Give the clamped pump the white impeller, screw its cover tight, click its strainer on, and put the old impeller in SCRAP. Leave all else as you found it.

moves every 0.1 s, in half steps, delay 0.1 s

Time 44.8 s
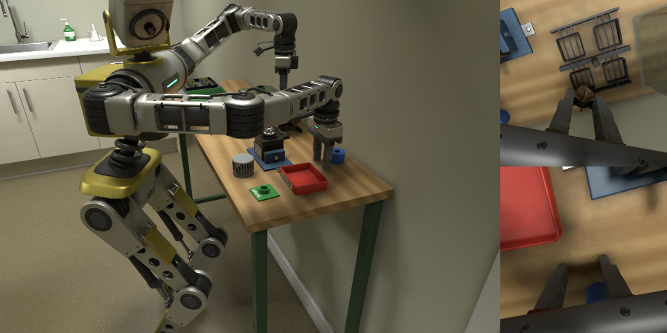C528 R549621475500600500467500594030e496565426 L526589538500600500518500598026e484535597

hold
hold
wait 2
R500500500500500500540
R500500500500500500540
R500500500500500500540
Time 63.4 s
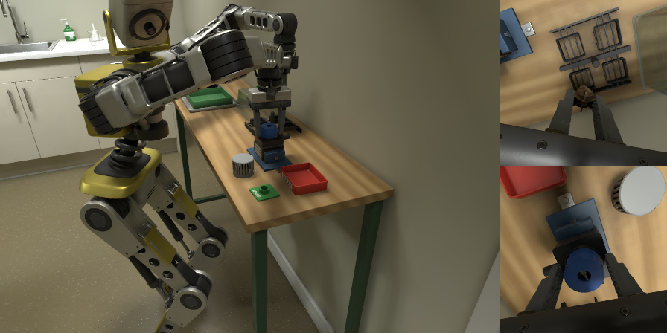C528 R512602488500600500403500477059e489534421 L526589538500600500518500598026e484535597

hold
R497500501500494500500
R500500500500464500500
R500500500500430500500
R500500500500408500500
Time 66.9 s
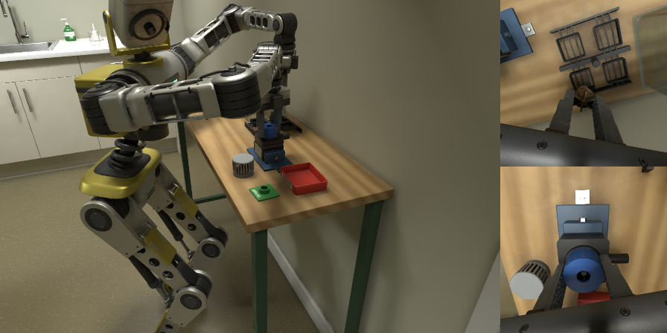C528 R512603488500600500589500546045e494551419 L526589538500600500518500598026e484535597

R501502503500602500500e497484501
R501502503500602500500
R501502503500602500500
R502502501500602500500
R502502501500604500500
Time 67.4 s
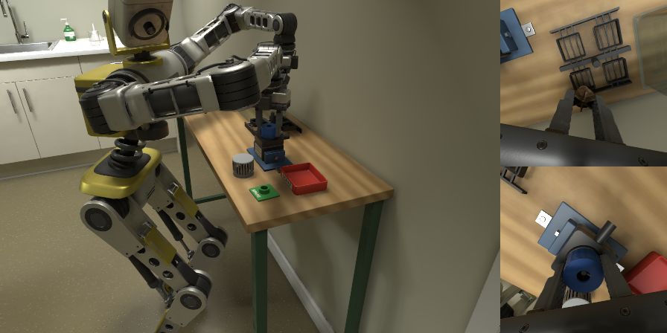C528 R512603488500600500590500456045e493547419 L526589538500600500518500598026e484535597

R502500501500604500500
R502500501500602500500
R502500501501602498500
R502500501501604498500e495480503
R502500501500604500500
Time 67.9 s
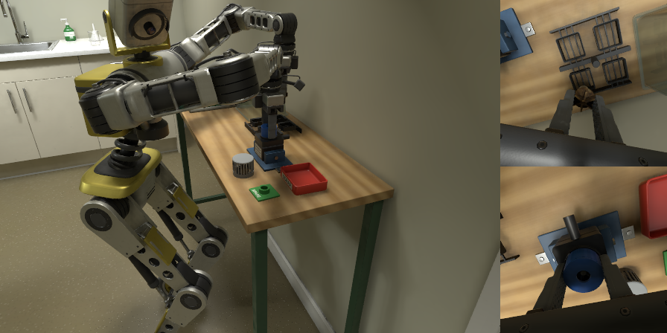C528 R512603488500600500518500402045e492544419 L526589538500600500518500598026e484535597

R502500501500602500500
R502500501500602500500
R502500501500604500500
R502500501500604500500
R502500501500600500500
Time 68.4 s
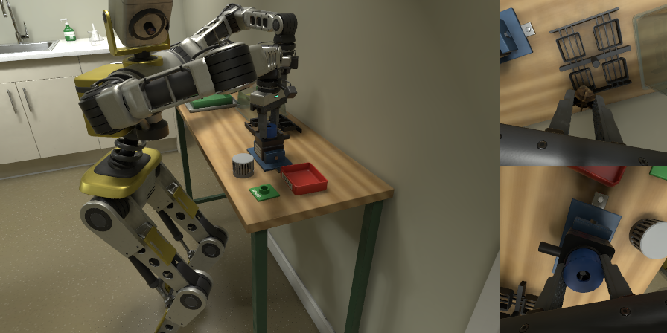C528 R512603488500600500431500428045e491539420 L526589538500600500518500598026e484535597

R502500501500586500500e492478506
R502500501500566500500
R500500500500540500500
hold
hold
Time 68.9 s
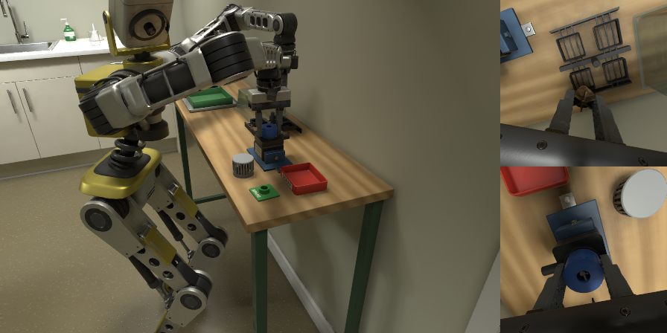C528 R512603488500600500403500474045e489535421 L526589538500600500518500598026e484535597

hold
R502500501500506500519
hold
hold
hold
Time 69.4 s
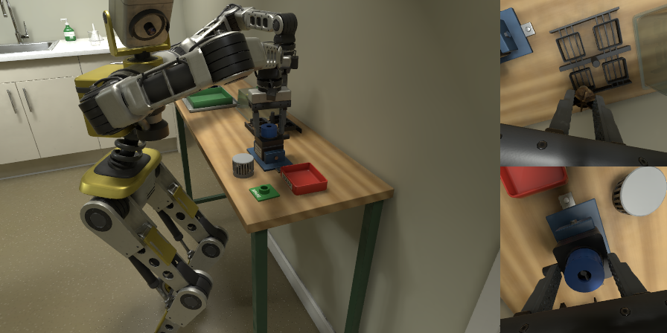C528 R512603488500600500403500476064e489535421 L526589538500600500518500598026e484535597

R498492499
R498476499
R499454497500496500500
R496432494500492500500
R482436477500470500509
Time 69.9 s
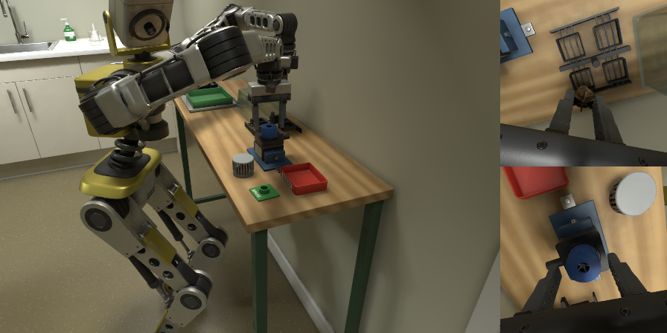C528 R512596488500600500403500475064e488533421 L526589538500600500518500598026e484535597

R460464454500438500500
R446498434500414500516
R440520426499402502500
R443536429499406502522
R451550438500418500500
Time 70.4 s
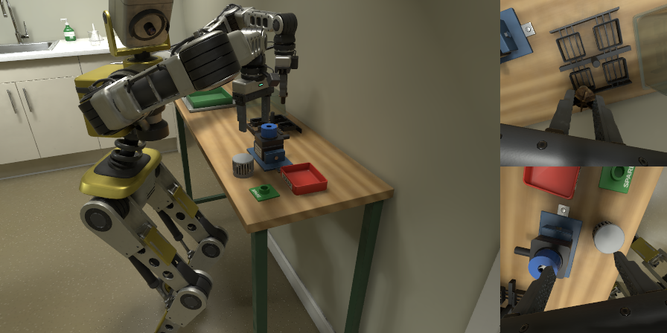C528 R500592473500600500439500421086e483533406 L526589538500600500518500598026e484535597

R464552457500440500500
R481546479499468502500
R494530494
R498514499
hold
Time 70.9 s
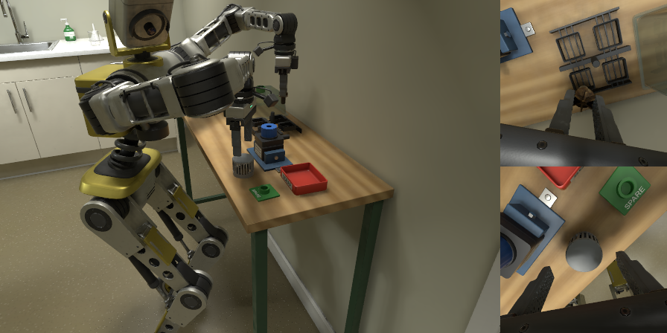C528 R494603466500600500472500404086e481541395 L526589538500600500518500598026e484535597

hold
hold
R502514501
R500528500
R500542500
R500548500
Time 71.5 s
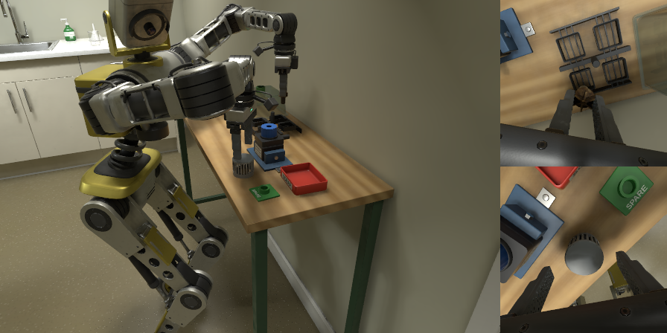C528 R494606466500600500471500404086e482543395 L526589538500600500518500598026e484535597

R500550500
R500548500
R500538500e506512506
R500526500
R500512500
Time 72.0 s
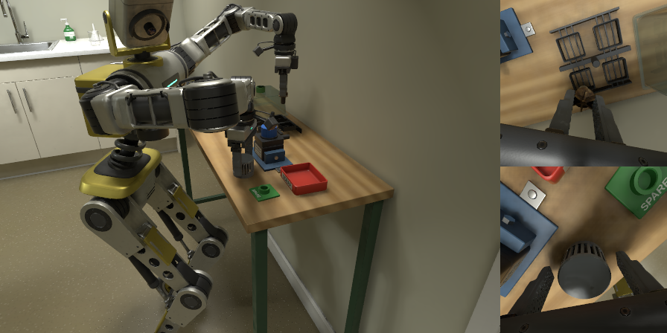C528 R494618466500600500471500404086e484549396 L526589538500600500518500598026e484535597

hold
hold
R500500500500500500460
R501500498500500500460
R501500498500500500460
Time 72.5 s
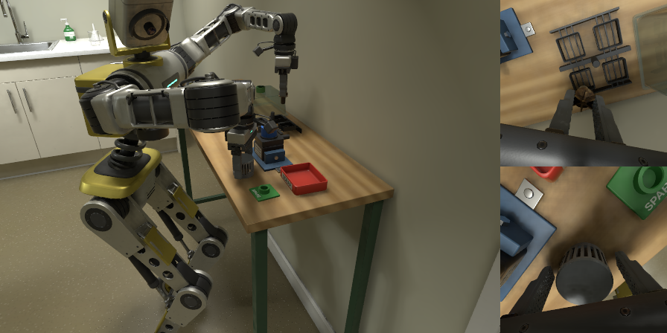C528 R494620466500600500471500404068e484549396 L526589538500600500518500598026e484535597

R500500500500500500460
R500500500500500500490
R500500500500500500490
R500500500500500500490
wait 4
R500486500
R500470500
R500448500
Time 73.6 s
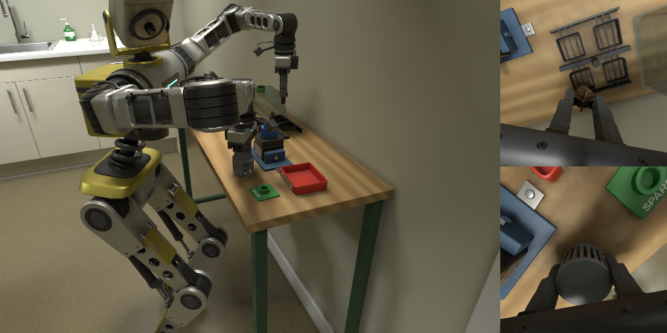C528 R494618466500600500471500404058e484549396 L526589538500600500518500598026e484535597

R502432501
R504422506
R509422511
R517428525
R530438537
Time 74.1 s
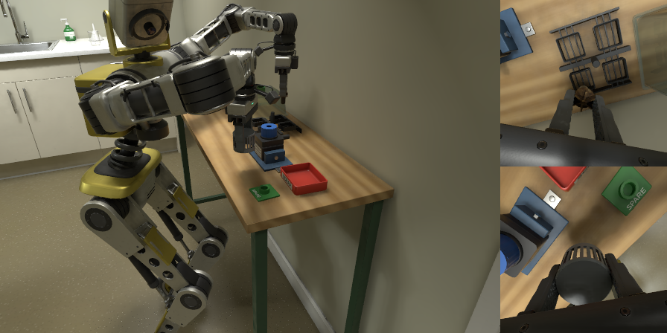C528 R495599467500600500471500404058e481541396 L526589538500600500518500598026e484535597

R543456554
R554472566
R556486567
R552494561
R540500546
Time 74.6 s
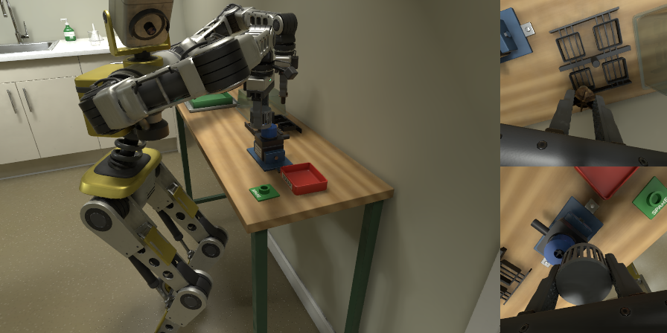C528 R508590483499600500471500404058e487536412 L526589538500600500518500598026e484535597

R526500531
R512500514
hold
hold
hold
R500512500
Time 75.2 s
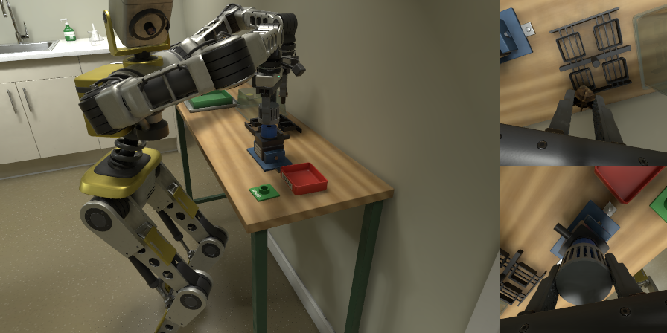C528 R512590488500600500471500404058e490537420 L526589538500600500518500598026e484535597

R501524498
R501534498
R500536500
R500536500
R500534500
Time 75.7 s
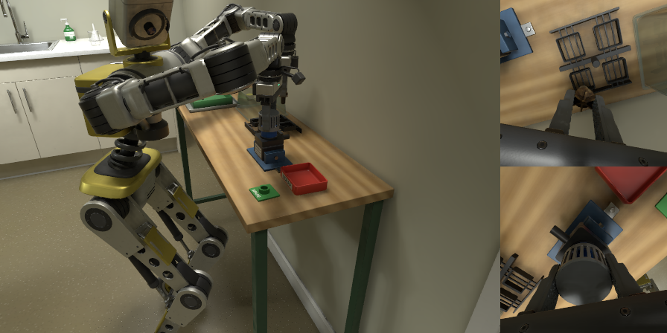C528 R512596488500600500471500404058e491540419 L526589538500600500518500598026e484535597

R500530500
R500526500
R500524500
R500532500500500500500
R500532500
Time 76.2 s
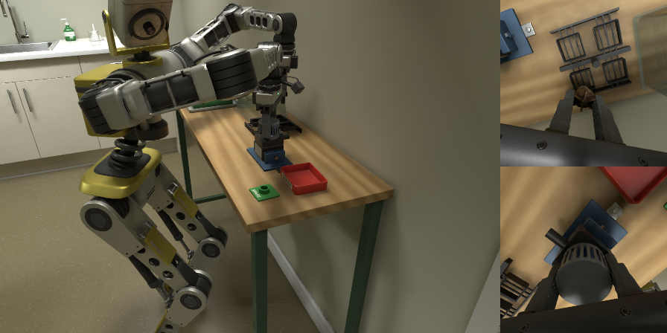C528 R512602488500600500471500404058e492542419 L526589538500600500518500598026e484535597

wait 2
R500524500
R500514500
R500506500
R500498500
R500496500
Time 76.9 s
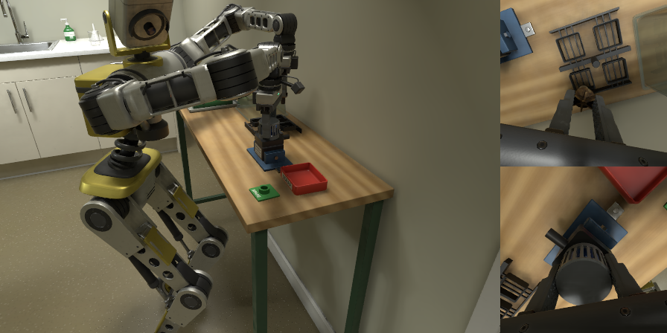C528 R512602488500600500471500404058e492542419 L526589538500600500518500598026e484535597

hold
hold
R500496500500500500522
hold
hold
hold
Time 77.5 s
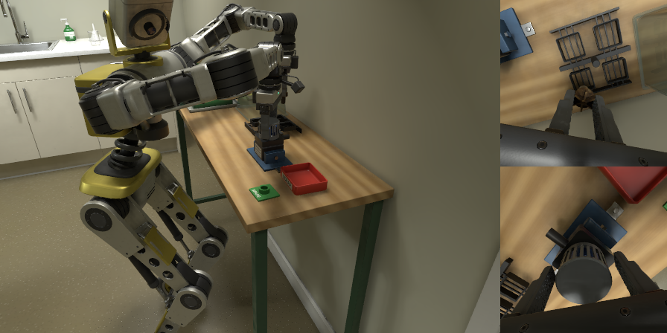C528 R512601488500600500471500404080e492542419 L526589538500600500518500598026e484535597

R500492500
R500474500
R501450498
R499426496
R503422478 L501502492
R510436449 L502502475
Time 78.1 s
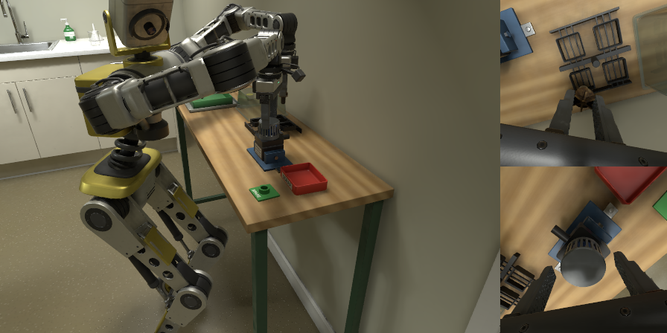C528 R512591488500600500471500404080e490537419 L526589538500600500518500598026e484535597

R518458420e474484439 L505504447
R523476398 L508508418
R524486388 L507510399
R524492386 L508512391e551476414
R524492388 L507512387e547480406
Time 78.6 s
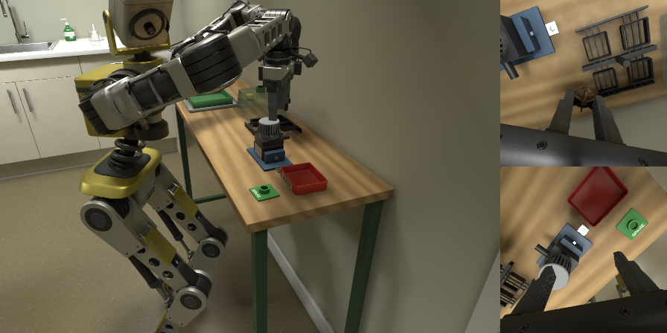C528 R517580466500600500471500404080e483534403 L527590522500600500518500598026e493531586

R524490388 L507512387e542488402
R526490388 L509512387e537494398
R526490388 L510512385e531500397
R524490388 L509512387e526506395
R524490388 L509512387e520512393
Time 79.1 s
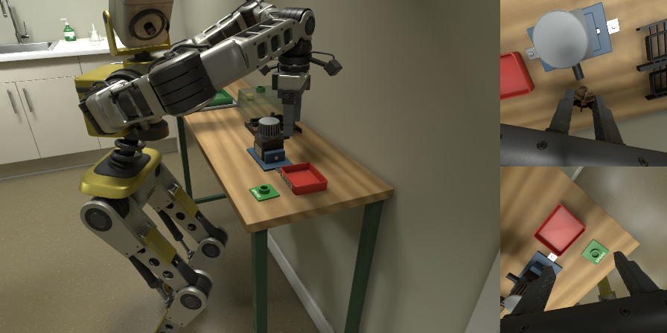C528 R524578436500600500471500404080e473538387 L530594492500600500518500598026e504528559

R524490388 L509510387e512518392
R524490388 L509512387e504524390
R525490390 L509512389e496528389
R523490396 L509512396e488532393
R518492413 L507518420e487532416
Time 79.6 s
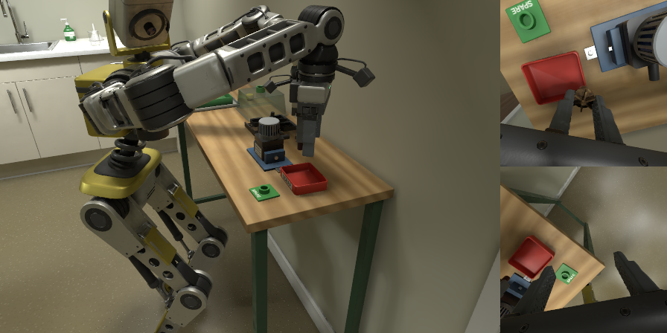C528 R530575406500600501471500404080e466541379 L532597462500600500518500598026e507533529

R513494439 L504526455
R509496465 L504524482
hold
L502502501
hold
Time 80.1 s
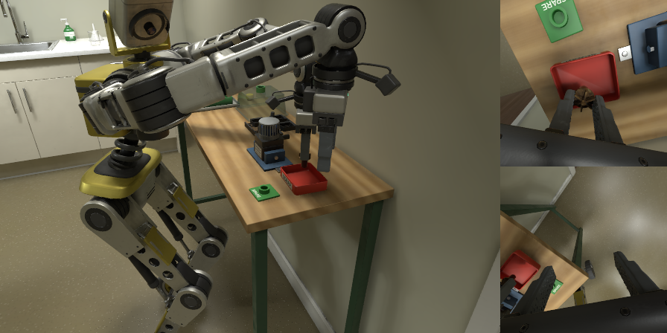C528 R533574392500600500471500404080e466541379 L533602450500600500518500598026e505539516

hold
R500500500
L500502500
L501516504
L499532508
L499544508
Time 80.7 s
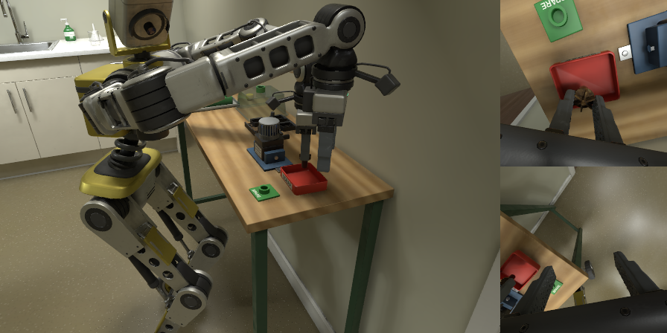C528 R533574392500600500471500404080e466541379 L533603451500600500518500598026e505540517

L499548502
L500540500
L500526500
L500512500
hold
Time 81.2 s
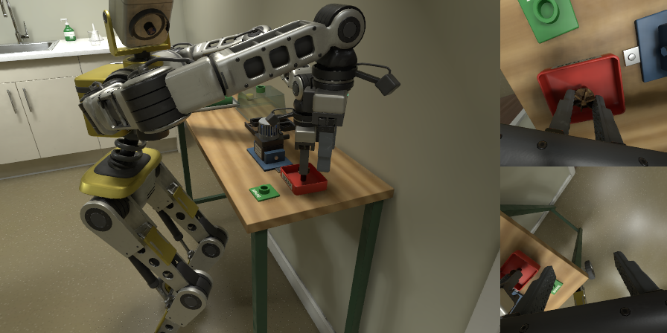C528 R533574392500600500471500404080e466541379 L533613452500600500518500598026e507545518

hold
L500502500500500500518
hold
hold
hold
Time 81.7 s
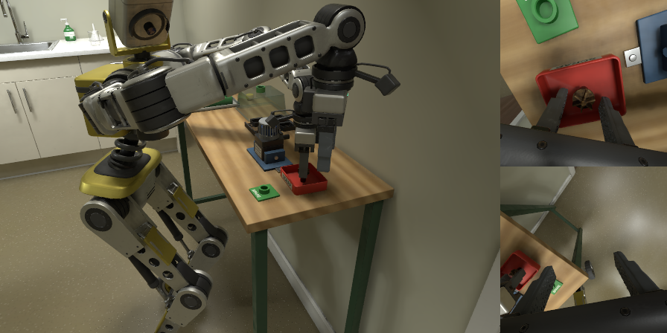C528 R533574392500600500471500404080e466541379 L533614452500600500518500598044e507545518

L502492501
L502480501e496486499
L500460500e492474498
L498442499
L494428500500500500504
L486426506
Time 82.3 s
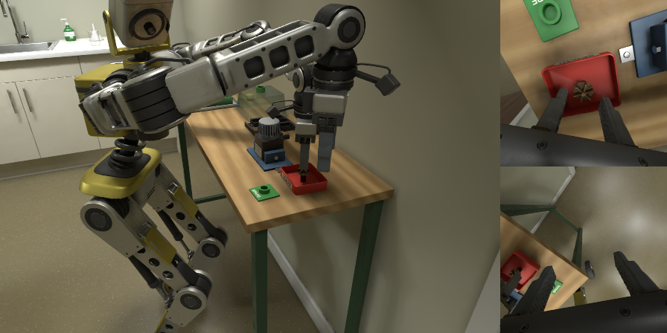C528 R533574392500600500471500404080e466541379 L533606452500600500518500598044e506541518

L469434511500500500509
L453448514e489454528
L449464515499500502503e489460526
L460476512
L477488507
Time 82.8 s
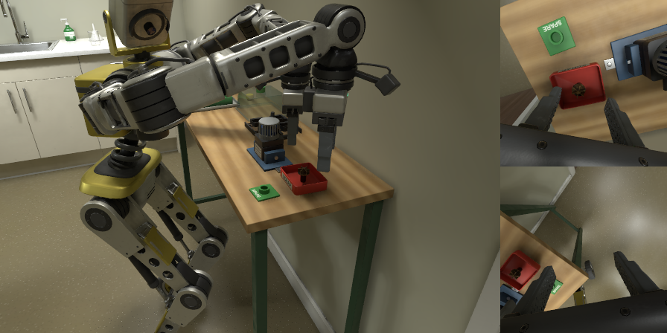C528 R533574392500600500471500404080e466541379 L524590454500600500518500598060e503530523

hold
hold
L500500500
hold
hold
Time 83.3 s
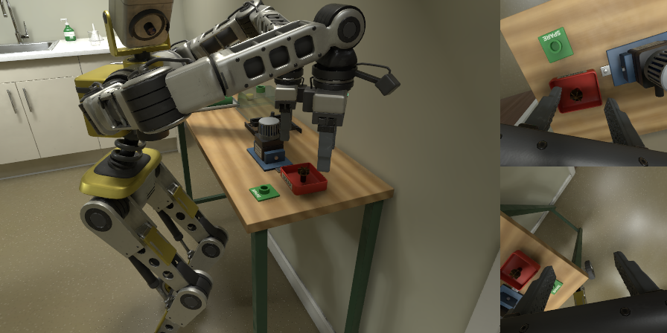C528 R533574392500600500471500404080e466541379 L521589455500600499518501598060e503528525

hold
hold
hold
hold
hold
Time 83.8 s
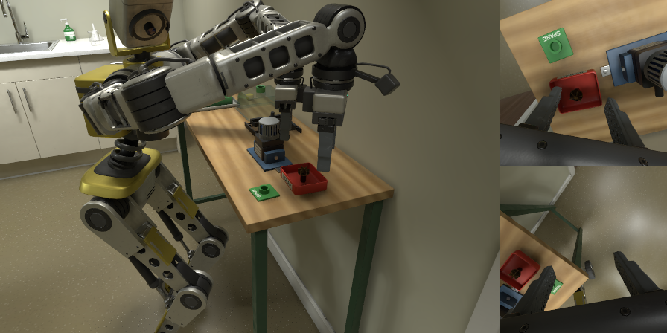C528 R533574392500600500471500404080e466541379 L521589455500600500518501598060e503528525

done
